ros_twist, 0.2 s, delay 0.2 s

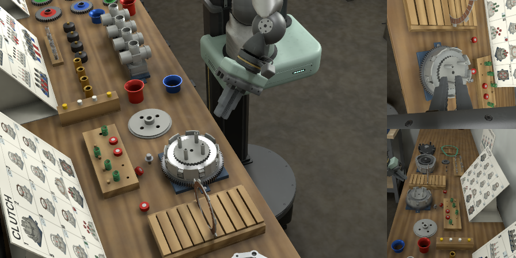R 381 -234 164, 20 -61 -77, -7 -79 61, 11. Base. Camera 1284 -608 1024, -69 23 -68, 36 93 -5

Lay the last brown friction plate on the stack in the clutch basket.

twist: {linear: {x: 0.074, y: -0.088, z: 0.057}, angular: {x: 0.65, y: -0.17, z: 0.14}}
gripper: {position: 0.014}
cmd_vel: {linear: {x: 0.000, y: 0.000}, angular: {z: 0.00}}
